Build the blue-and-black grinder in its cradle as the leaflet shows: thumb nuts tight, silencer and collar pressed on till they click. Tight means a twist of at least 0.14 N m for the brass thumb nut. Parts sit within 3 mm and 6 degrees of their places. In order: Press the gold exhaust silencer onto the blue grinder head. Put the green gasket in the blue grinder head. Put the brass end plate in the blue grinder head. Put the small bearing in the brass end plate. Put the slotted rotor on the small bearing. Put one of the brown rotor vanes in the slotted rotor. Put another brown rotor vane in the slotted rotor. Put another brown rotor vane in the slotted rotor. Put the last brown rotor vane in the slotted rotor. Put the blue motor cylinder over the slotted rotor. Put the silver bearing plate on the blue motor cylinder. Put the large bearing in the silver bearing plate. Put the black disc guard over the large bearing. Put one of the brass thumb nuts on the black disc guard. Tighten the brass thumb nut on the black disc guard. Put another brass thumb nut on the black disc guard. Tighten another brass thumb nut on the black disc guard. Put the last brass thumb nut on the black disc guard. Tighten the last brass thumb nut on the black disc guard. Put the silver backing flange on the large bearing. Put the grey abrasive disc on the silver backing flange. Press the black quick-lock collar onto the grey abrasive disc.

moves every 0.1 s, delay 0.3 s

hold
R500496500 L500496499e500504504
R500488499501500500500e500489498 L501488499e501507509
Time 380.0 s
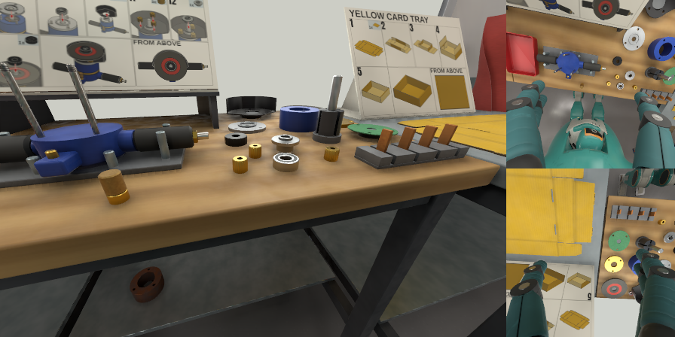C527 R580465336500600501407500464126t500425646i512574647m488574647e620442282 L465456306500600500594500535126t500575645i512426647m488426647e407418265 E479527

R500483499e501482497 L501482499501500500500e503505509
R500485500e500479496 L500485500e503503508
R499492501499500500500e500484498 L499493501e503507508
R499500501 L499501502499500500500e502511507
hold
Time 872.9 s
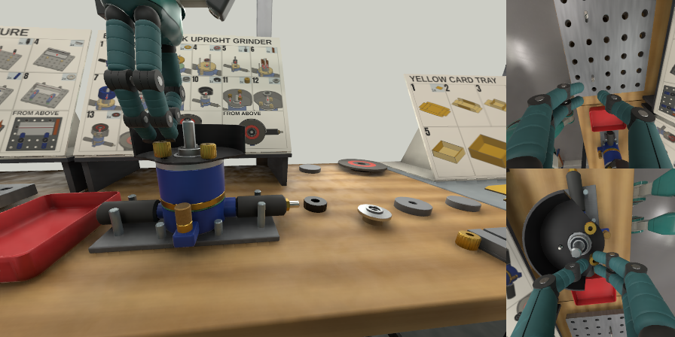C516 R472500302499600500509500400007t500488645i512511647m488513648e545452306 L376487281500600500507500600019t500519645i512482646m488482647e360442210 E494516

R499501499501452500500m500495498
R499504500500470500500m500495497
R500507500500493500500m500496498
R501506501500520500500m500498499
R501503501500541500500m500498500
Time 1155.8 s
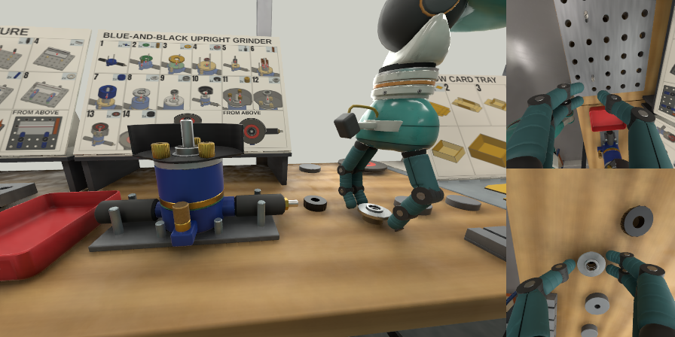C516 R541529308499600502470498595039t500472646i512527647m488528646e611456283 L376486281500600500507500600019t500519645i512482646m488482647e360442210 E494516

Rt500516495i500488497m500488497
Ri500489497m500488497
Rt500515495i500487496m500486496
hold
Ri500488497
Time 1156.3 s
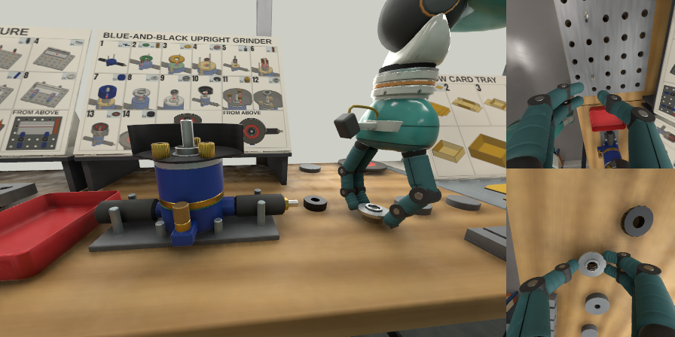C516 R542529308499600502470498595034t500475645i512525646m488527646e611456283 L376486281500600500507500600019t500519645i512482646m488482647e360442210 E494516

Rm500487497
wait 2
R500494500
R500487500
R500483500
R500482500
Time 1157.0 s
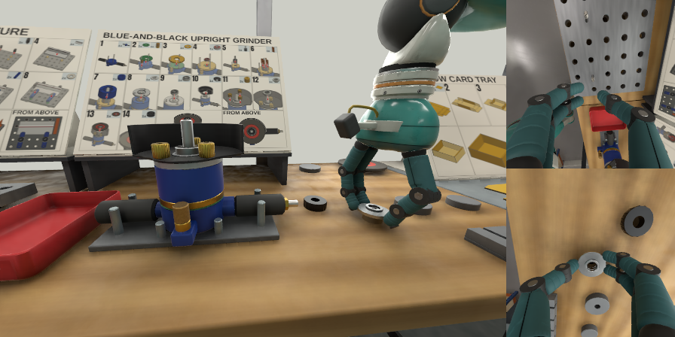C516 R542529308499600502470498595034t500475645i512525646m488526646e611456283 L376486281500600500507500600019t500519645i512482646m488482647e360442210 E494516

R500488500
hold
hold
R499485501500499500500
R497469501500498500500e497485498
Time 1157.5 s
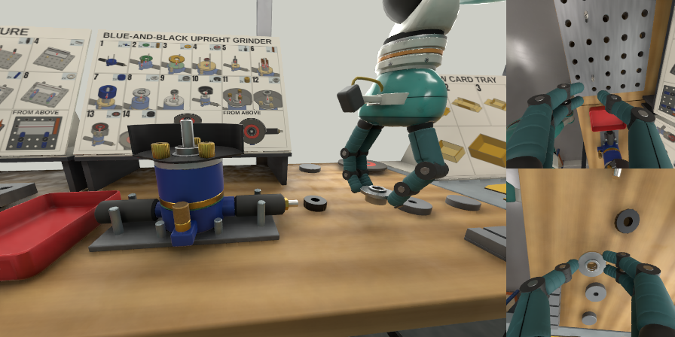C516 R541522308499600502470498595034t500475645i512525646m488526646e611453282 L376486281500600500507500600019t500519645i512482646m488482647e360442210 E494516

R489459500500495499500e493482503
R481456499500491499500e485482509
R471459499500486500500
R462466498500483500500
R456473498500480500500
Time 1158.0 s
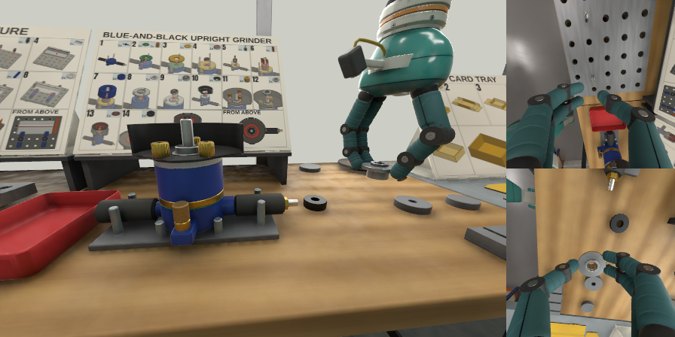C516 R539510308499600502466498594034t500475645i512525646m488526646e610448283 L376486281500600500507500600019t500519645i512482646m488482647e360442210 E494516

R452478498500478500500
R451482497500477500500
R450483497500476500500e452491518
R450484497500476500500e452490514
R450484497500477500500
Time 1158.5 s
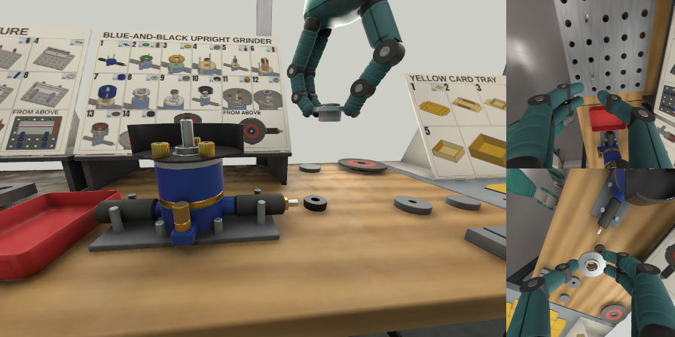C516 R518492307499600502437498578034t500475645i512525646m488526646e592442294 L376486281500600500507500600019t500519645i512482646m488482647e360442210 E494516

R451484498500477501500
R452488498500478501500
R459498498500481501500
R469510498500486500500
R484519499500492500500
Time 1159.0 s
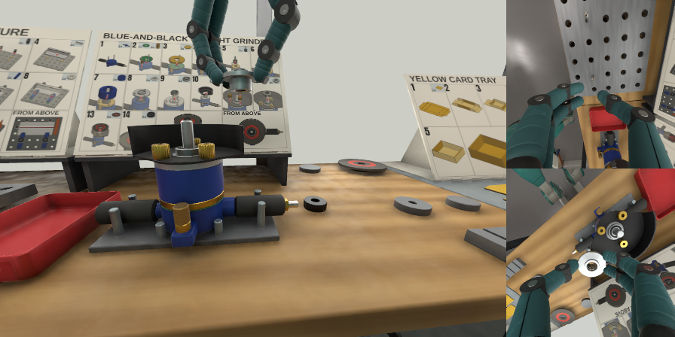C516 R491484306499600500409499542034t500475645i512525646m488526646e565438302 L376486281500600500507500600019t500519645i512482646m488482647e360442210 E494516

R495521499e498508502
R500515500
R501506500
R500502500
hold
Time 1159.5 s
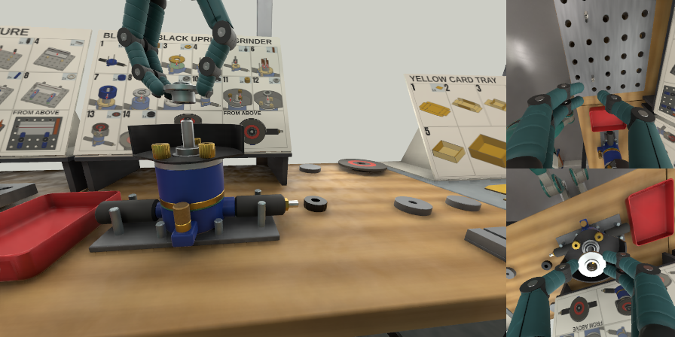C516 R477489305499600500402499521034t500475645i512525646m488526646e551441304 L376486281500600500507500600019t500519645i512482646m488482647e360442210 E494516

hold
hold
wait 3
R501503499501500501500t500515496m500486496
R501506498502500502500
R500506498
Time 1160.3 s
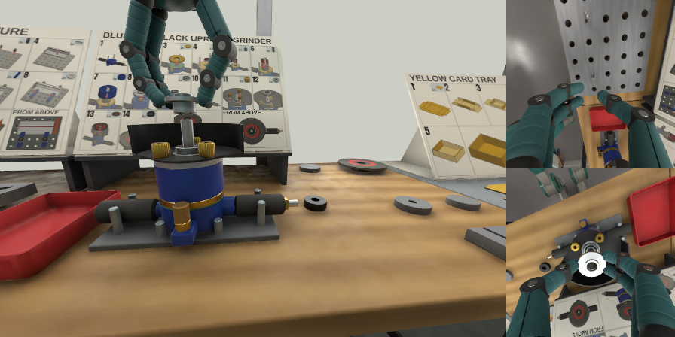C516 R477491305498600500402499521034t500475645i512525646m488526646e551442304 L376486281500600500507500600019t500519645i512482646m488482647e360442210 E494516

R500504500
R500503500
hold
hold
hold
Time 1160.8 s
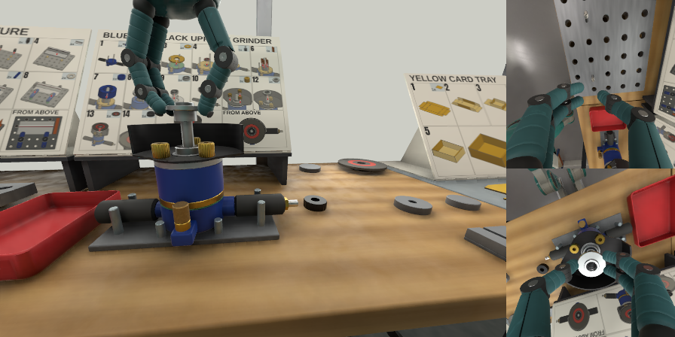C516 R477493305497600502402496521034t500474645i512525646m488526646e553443304 L376486281500600500507500600019t500519645i512482646m488482647e360442210 E494516

hold
hold
R500507500
R500513500
R500513499
